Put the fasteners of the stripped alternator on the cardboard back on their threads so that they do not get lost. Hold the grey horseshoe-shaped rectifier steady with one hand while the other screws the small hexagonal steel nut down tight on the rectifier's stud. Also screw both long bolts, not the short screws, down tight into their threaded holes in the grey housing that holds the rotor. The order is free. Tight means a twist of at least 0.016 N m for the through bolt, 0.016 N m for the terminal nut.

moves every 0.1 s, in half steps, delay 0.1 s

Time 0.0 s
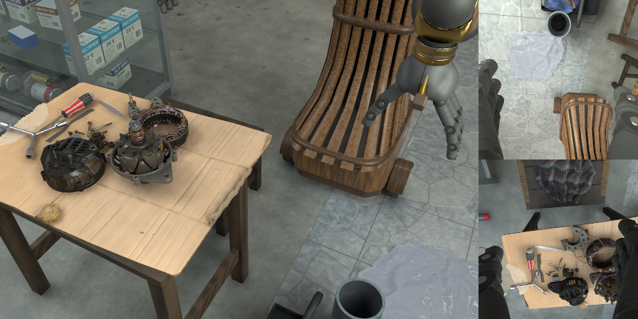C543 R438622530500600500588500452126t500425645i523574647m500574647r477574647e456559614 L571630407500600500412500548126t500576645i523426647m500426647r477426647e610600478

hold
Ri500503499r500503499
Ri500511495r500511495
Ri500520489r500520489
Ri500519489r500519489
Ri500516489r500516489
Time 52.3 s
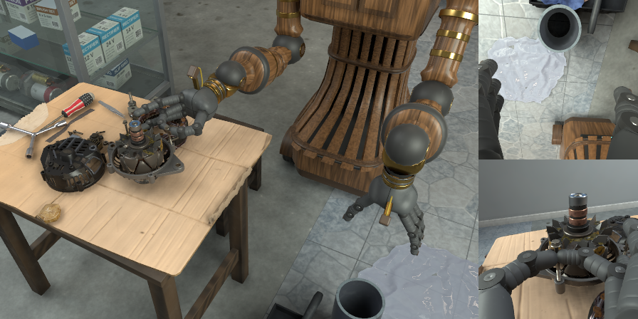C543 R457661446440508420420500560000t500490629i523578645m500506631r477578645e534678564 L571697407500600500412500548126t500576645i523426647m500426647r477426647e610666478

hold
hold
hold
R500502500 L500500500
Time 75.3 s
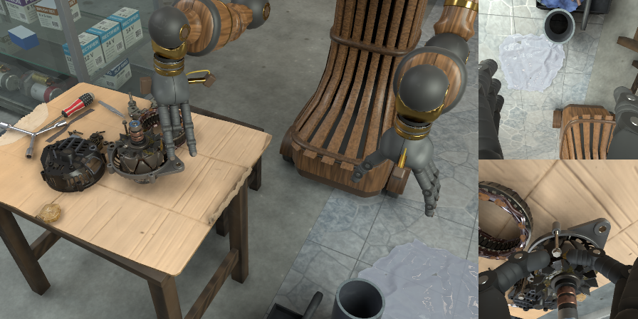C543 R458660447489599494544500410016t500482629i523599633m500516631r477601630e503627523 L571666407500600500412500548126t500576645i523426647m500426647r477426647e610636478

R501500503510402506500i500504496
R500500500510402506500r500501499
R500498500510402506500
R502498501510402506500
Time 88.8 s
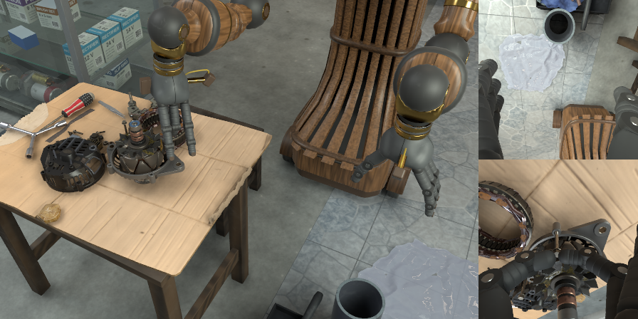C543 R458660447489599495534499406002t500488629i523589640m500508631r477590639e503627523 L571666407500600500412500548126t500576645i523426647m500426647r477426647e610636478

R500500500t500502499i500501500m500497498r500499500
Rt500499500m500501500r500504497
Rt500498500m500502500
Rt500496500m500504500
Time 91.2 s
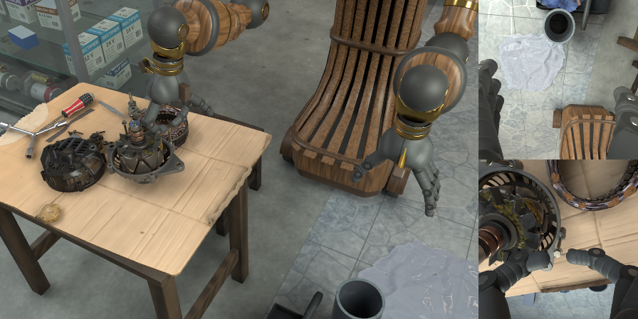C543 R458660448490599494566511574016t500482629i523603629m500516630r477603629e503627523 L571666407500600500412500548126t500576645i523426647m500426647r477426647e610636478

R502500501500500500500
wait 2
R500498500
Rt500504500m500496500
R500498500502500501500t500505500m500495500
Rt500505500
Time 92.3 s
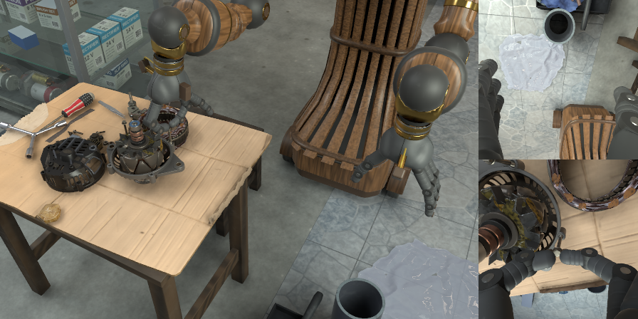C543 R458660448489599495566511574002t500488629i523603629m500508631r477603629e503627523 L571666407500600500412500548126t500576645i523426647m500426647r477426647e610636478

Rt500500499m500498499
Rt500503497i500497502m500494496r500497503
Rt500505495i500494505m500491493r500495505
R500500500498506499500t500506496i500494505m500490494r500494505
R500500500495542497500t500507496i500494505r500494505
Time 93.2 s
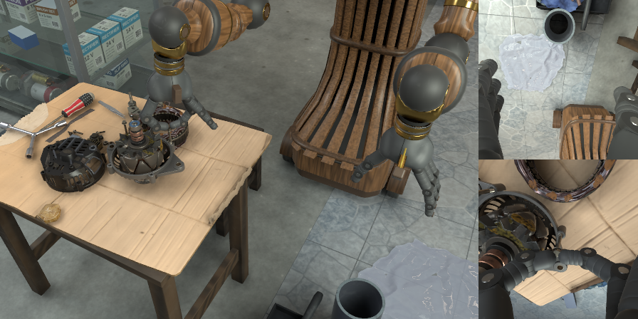C543 R458660448489599494594512533002t500488629i523593637m500508631r477593637e503627523 L571666407500600500412500548126t500576645i523426647m500426647r477426647e610636478

R501500498490598494500i500494504r500495503
R501500498490598494500i500493504
R500500500490598494500
R500500500489598495500i500497501r500497502
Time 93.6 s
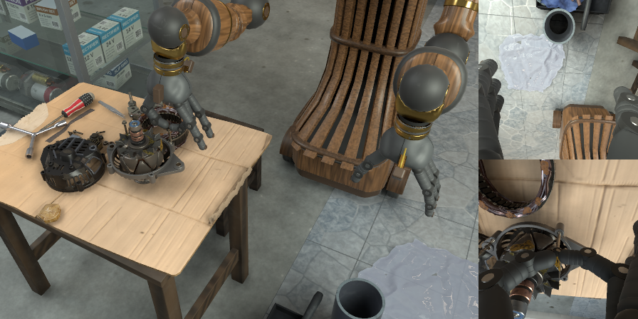C543 R458660447489599494591507458002t500488629i523585642m500508631r477586641e503627523 L571666407500600500412500548126t500576645i523426647m500426647r477426647e610636478

R498500499489598495500i500498501
R500500500490592494500i500497501r500498501
R500500500495556497500m500489493r500500499
R500500500498518499500t500505497m500492495r500501499
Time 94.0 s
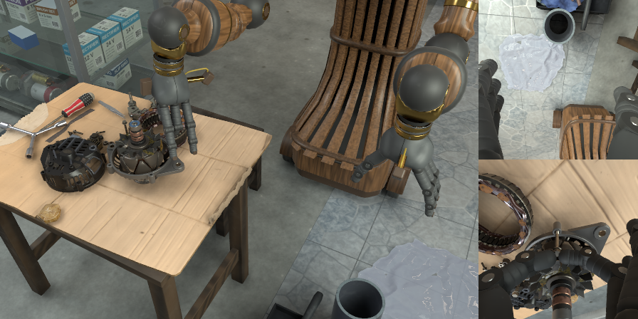C543 R458660447489599494539499408002t500489629i523580644m500508631r477584643e503627523 L571666407500600500412500548126t500576645i523426647m500426647r477426647e610636478

Rt500502499i500501500m500497498r500501500
Rt500499500i500503499m500501500
Rt500497500i500502499m500502500
Rt500496500m500504500
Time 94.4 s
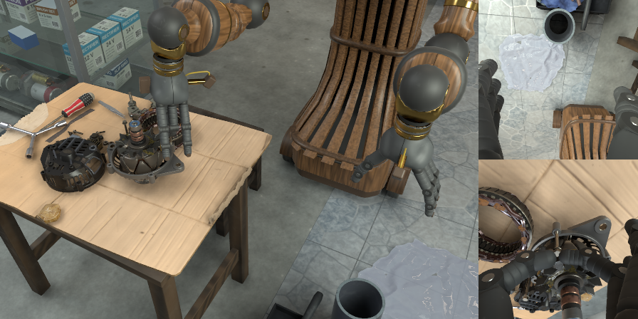C543 R458660447489599495531498405002t500489629i523580644m500508631r477585642e503626523 L571666407500600500412500548126t500576645i523426647m500426647r477426647e610636478

Rt500495500m500505500
Rt500495500i500511494m500506500r500506496
Rt500497500i500514492r500513491
Ri500513491r500512491
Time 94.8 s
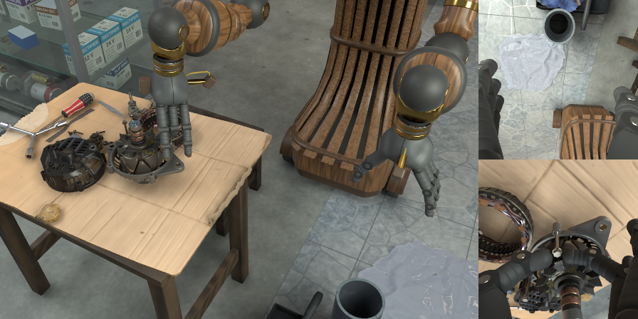C543 R458660447489599495532498405012t500484629i523583643m500513631r477585642e503627523 L571666407500600500412500548126t500576645i523426647m500426647r477426647e610636478

Ri500511491
R500500500500494500500i500509493r500504497
R500500500505458503500i500506496r500505496
R501500503509420505500i500504497
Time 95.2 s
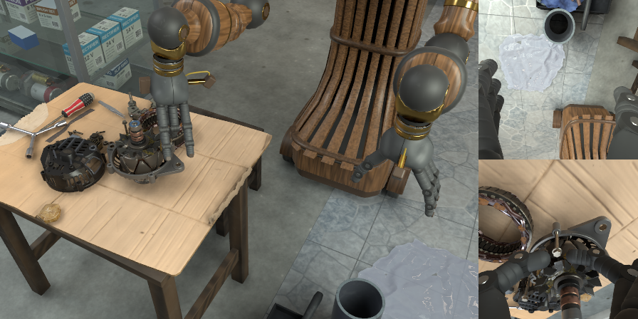C543 R458660447489599494533498406016t500482629i523599632m500516631r477594636e503627523 L571666407500600500412500548126t500576645i523426647m500426647r477426647e610636478

R502498501511406505500i500501499r500504497
R502498501511404505500r500504497
R500498500510402506500i500502498r500504496
R499500502510402506500r500503497
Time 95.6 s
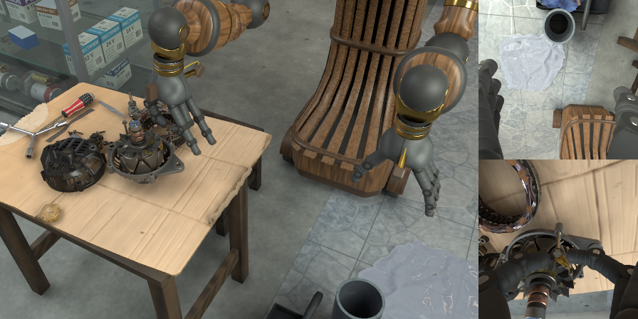C543 R458660447489599495585506447016t500482629i523600631m500516631r477599632e503627523 L571666407500600500412500548126t500576645i523426647m500426647r477426647e610636478

R502500501511402505500r500504496
R502500501511402505500r500503498
R500498500510402506500
R499498502510402506500r500503497
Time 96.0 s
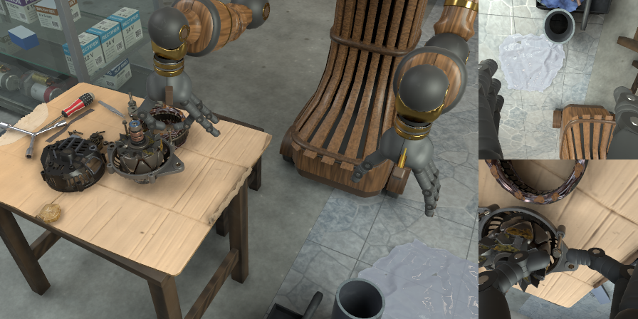C543 R458660448489599495597511521016t500482629i523601630m500516631r477600632e503627523 L571666407500600500412500548126t500576645i523426647m500426647r477426647e610636478

R499500502510410504500
R499500502505444503500
hold
R502498501500498500500
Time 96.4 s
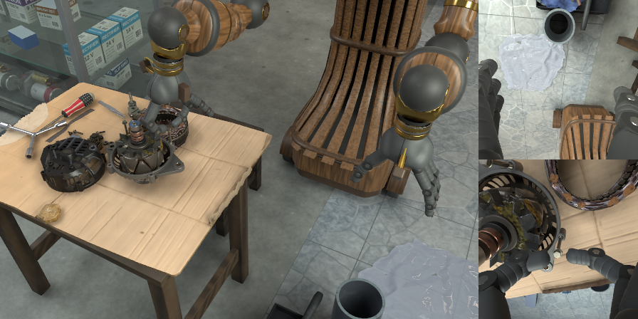C543 R458660448489599494567511574016t500482629i523601630m500516631r477602629e503627523 L571666407500600500412500548126t500576645i523426647m500426647r477426647e610636478

hold
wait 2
Rt500504500i500501499m500495500
Rt500505500
Rt500505500m500494500
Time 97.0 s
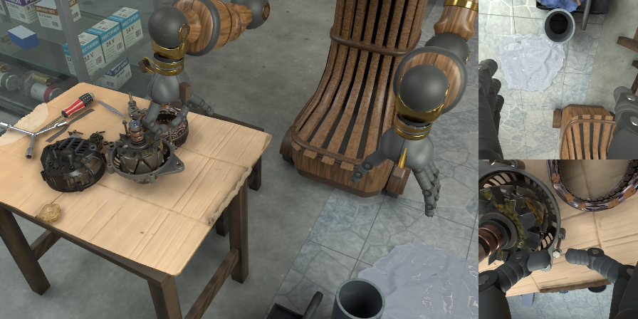C543 R458660448489599494566511574012t500484629i523601631m500514631r477603629e503627523 L571666407500600500412500548126t500576645i523426647m500426647r477426647e610636478

Rt500504500i500502498m500494500
Rt500504500m500494500
Rt500504500m500494500
R501498498500506500500t500500499m500499499
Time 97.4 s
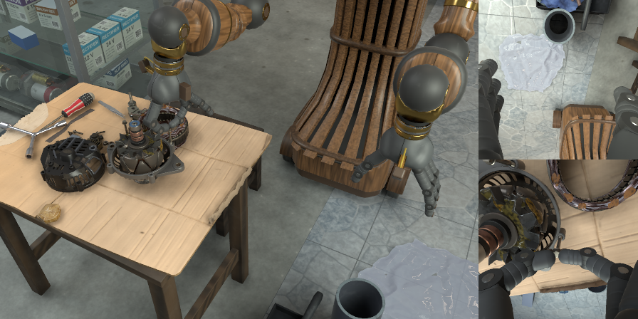C543 R458660448489599494566511574002t500488630i523600631m500508632r477603629e503627523 L571666407500600500412500548126t500576645i523426647m500426647r477426647e610636478

R501500498497542498500t500502497i500501499m500495496r500498502
R500500500491580495500t500504496i500498501m500491494r500494505
R500500500490594494500t500506496i500495504m500489494r500494505
R498500499489596495500i500494505m500490494r500494505
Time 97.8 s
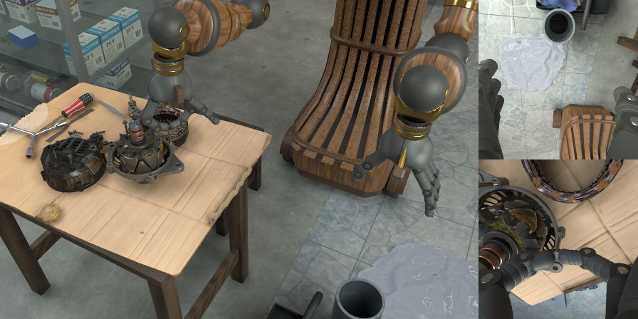C543 R458660448490599495590512541002t500488629i523597634m500507631r477599632e503627523 L571667407500600500412500548126t500576645i523426647m500426647r477426647e610636478

R498500499489598495500t500507496i500496503m500489494r500494505
R498500499490598494500i500497502r500493505
R498500499490598494500i500497502r500493505
R498500499489598495500i500497502m500489493r500493504
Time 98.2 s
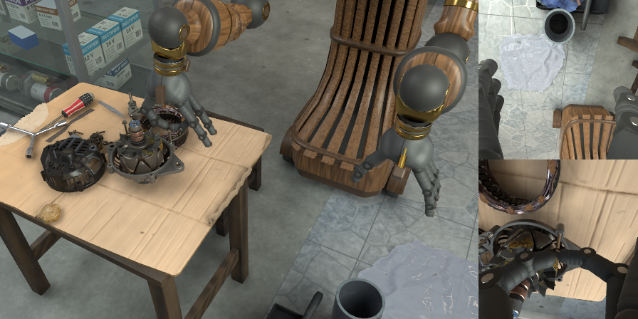C543 R458660447490599495594508467002t500488629i523591639m500508631r477592638e503627523 L571666407500600500412500548126t500576645i523426647m500426647r477426647e610636478

R498500499489598495500i500497502r500494504
R498500499490598494500r500495503
R498500499490592494500r500495502
R500500500493556496500r500498501
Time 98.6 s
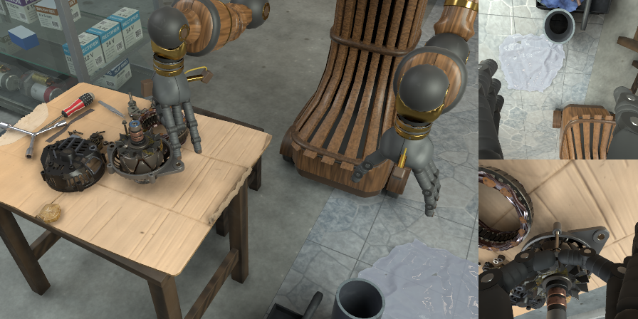C543 R458660447489599495546500411002t500488629i523588641m500508631r477585642e503627523 L571666407500600500412500548126t500576645i523426647m500426647r477426647e610636478

R500500500498518499500t500505497m500491495
Rt500502499m500497498
Rt500499500m500501500r500501500
Rt500498500m500502500
Rt500496500m500504500
Rt500494500i500502499m500507500r500502499
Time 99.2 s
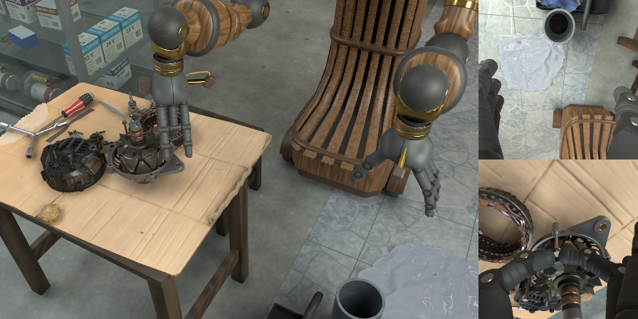C543 R458660447489599495531498405003t500487629i523587641m500508631r477585643e503626523 L571666407500600500412500548126t500576645i523426647m500426647r477426647e610636478

Rt500496500i500508494m500507500r500507495
Rr500507495
Ri500507495r500512491
Ri500509493r500510492
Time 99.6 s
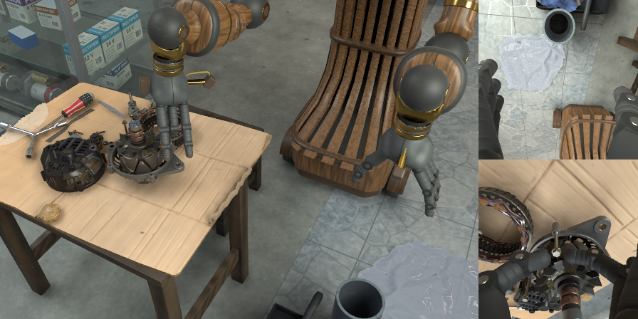C543 R458660447489599495531498405015t500483629i523593637m500515631r477590639e503626523 L571666407500600500412500548126t500576645i523426647m500426647r477426647e610636478

R500498500500494500500i500507494r500509493
R500500500503458502500m500500499r500506495
R501500503509420505500
R501500503510406506500i500504497
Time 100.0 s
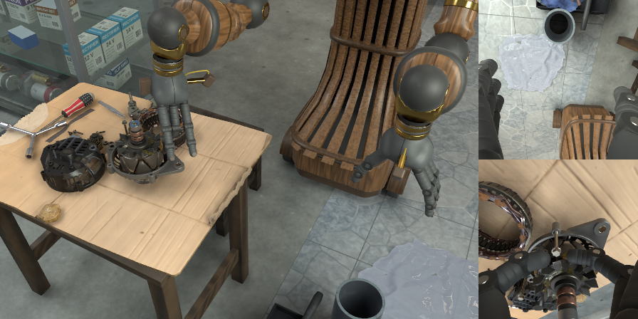C543 R458660447490599494544499410016t500482629i523600632m500516631r477602630e503627523 L571666407500600500412500548126t500576645i523426647m500426647r477426647e610636478

R502498501511404505500r500501499
R502498501511402505500i500502498
R500498500510402506500i500501499r500502498
R500500500510402506500
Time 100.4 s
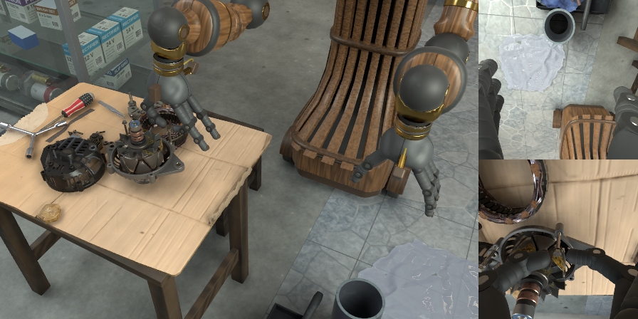C543 R458660447490599495593508464016t500482629i523602629m500516630r477601631e503627523 L571666407500600500412500548126t500576645i523426647m500426647r477426647e610636478

R502500501510402506500
R501500503510402506500
R499498502511402505500
R499498502510410504500
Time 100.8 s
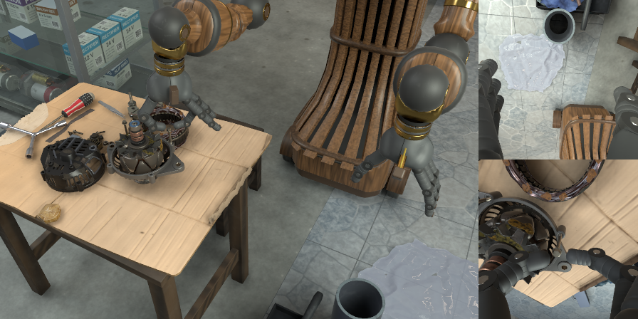C543 R458660448489599494591512539016t500482629i523603629m500516630r477601631e503627523 L571666407500600500412500548126t500576645i523426647m500426647r477426647e610636478

R500500500505444503500
R500500500
hold
R500498500500500500500
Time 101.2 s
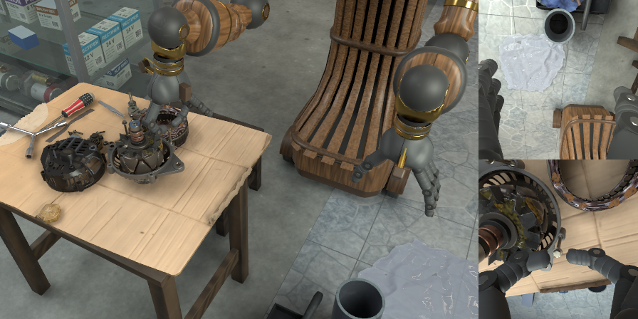C543 R458660448490599494566511574016t500482629i523603629m500516630r477601631e503627523 L571666407500600500412500548126t500576645i523426647m500426647r477426647e610636478

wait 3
Rt500504500m500496500r500502498
Rt500505500m500495500
Rt500505500
Rt500504500m500495500
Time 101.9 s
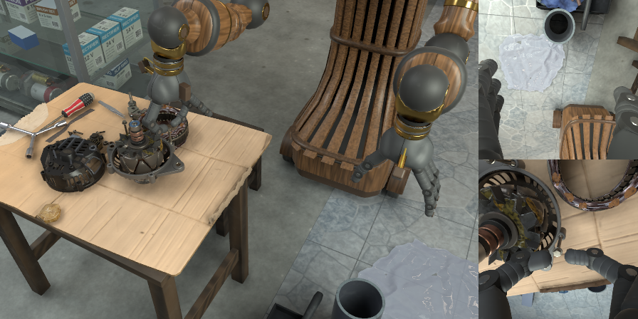C543 R458660448490599494566511574011t500485629i523603629m500513630r477600631e503627523 L571666407500600500412500548126t500576645i523426647m500426647r477426647e610636478

Rt500504500m500495500
Rt500504500m500495500
Rt500504499m500495500
Rt500500499m500498499r500502498
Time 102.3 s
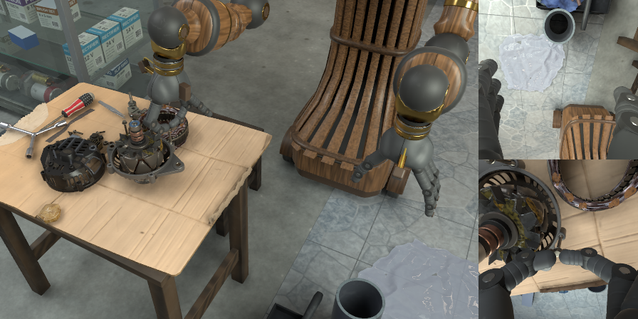C543 R458660448489599494566511574002t500489630i523603629m500509631r477600631e503627523 L571666407500600500412500548126t500576645i523426647m500426647r477426647e610636478

Rt500503497i500496503m500494496r500500499
Rt500505495i500494505m500491493r500497503
R500500500500506500500t500506496i500494505m500490494r500495504
R500500500496542500500t500507496i500494505m500489494r500494504
R500500500490580496500i500494505r500494504
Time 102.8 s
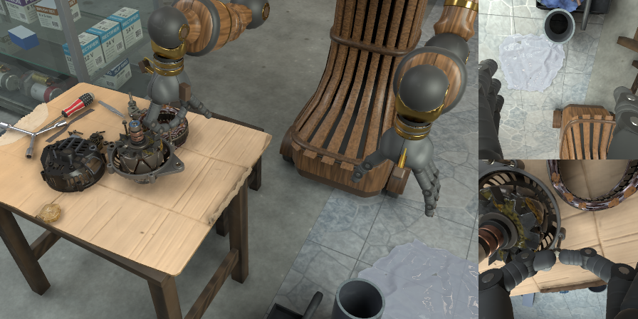C543 R458660448489599495567511573002t500488629i523597633m500508631r477596635e503627523 L571666407500600500412500548126t500576645i523426647m500426647r477426647e610636478

R500500500490594494500i500493505r500493504
R500500500490596494500i500493504r500493504
R500500500489598495500i500495503r500493504
R500500500489598495500i500494503r500493504
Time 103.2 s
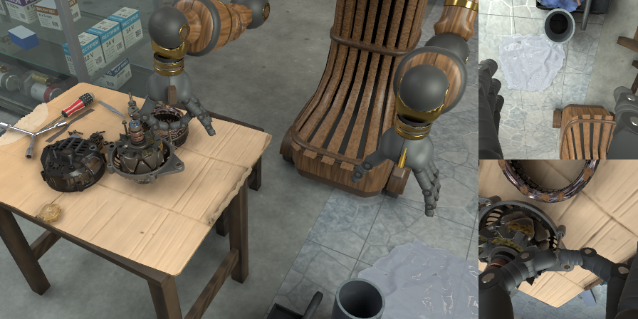C543 R458660448489599494598511514002t500489629i523589639m500508631r477588640e503627523 L571666407500600500412500548126t500576645i523426647m500426647r477426647e610636478

R500500500490598494500i500493504r500493503
R498500499490598494500
R498500499490598494500i500495502r500496502
R500500500489598495500
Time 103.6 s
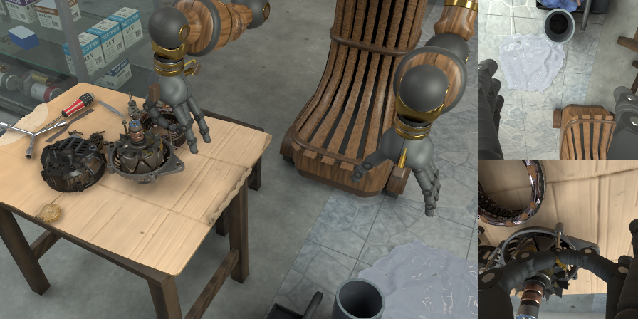C543 R458660447489599495581506442002t500489629i523582643m500508631r477579644e503627523 L571666407500600500412500548126t500576645i523426647m500426647r477426647e610636478

R500500500489590495500i500497501m500489493
R500500500493556496500
Rt500505497m500492495
Rt500502499i500501500m500497498
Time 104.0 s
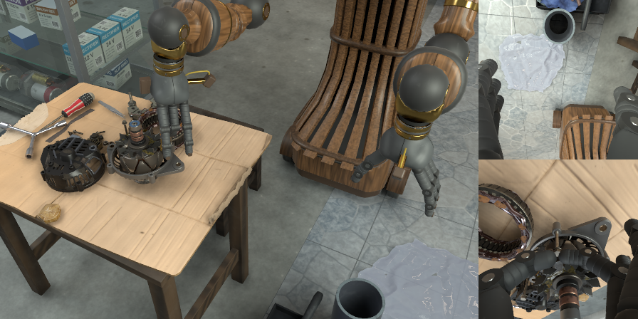C543 R458660447489599495533498406002t500489629i523578645m500508631r477578645e503627523 L571666407500600500412500548126t500576645i523426647m500426647r477426647e610636478

R500500500500500500500t500499500m500501500
Rt500497500m500502500
Rt500496500m500504500
Rt500495500m500505500
Rt500495500i500511494m500506500r500512493
Rt500497500i500514492r500519489
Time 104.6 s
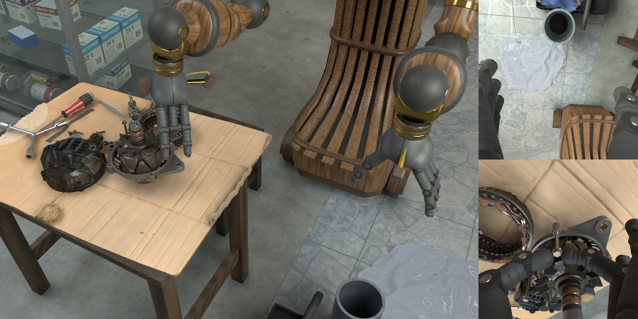C543 R458660447489599495531498405009t500485629i523580645m500512631r477577645e503627523 L571667407500600500412500548126t500576645i523426647m500426647r477426647e610636478

Ri500514492r500519488
Ri500511492r500513491
R500500500500492500500i500508494r500508494
R500500500503458502500i500504497
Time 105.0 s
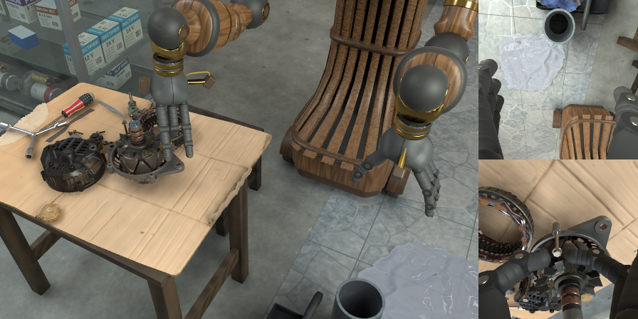C543 R458660447489599495532498405015t500483629i523596635m500516631r477598633e503627523 L571666407500600500412500548126t500576645i523426647m500426647r477426647e610636478

R502498501509422505500i500504497r500502498
R502498501510406506500i500504496
R502500501510402506500i500503497r500502498
R499500502510402506500i500504496
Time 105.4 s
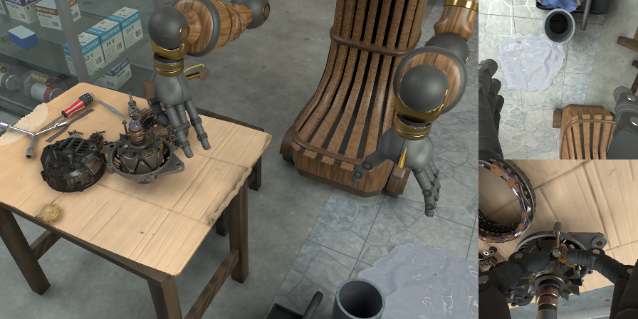C543 R458660447489599494573504432016t500482629i523599632m500516631r477600631e503627523 L571666407500600500412500548126t500576645i523426647m500426647r477426647e610636478

R499498502511402505500i500504496
R502498501511402505500
R502500501510402506500
R500500500510402506500
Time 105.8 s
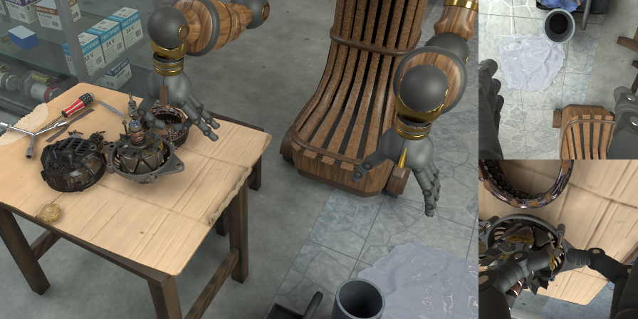C543 R458660448490599494599511502016t500482629i523599632m500516631r477601631e503627523 L571666407500600500412500548126t500576645i523426647m500426647r477426647e610636478

R499498502510402506500
R499498502510410506500
R500500500507444504500
Ri500504496
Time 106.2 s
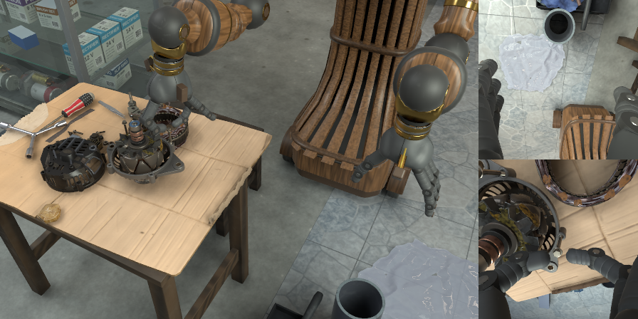C543 R458660448489599494572512569016t500482629i523599633m500516631r477601631e503627523 L571666407500600500412500548126t500576645i523426647m500426647r477426647e610636478

hold
hold
hold
R501498503t500504500m500495500r500502498
Rt500505500m500494500
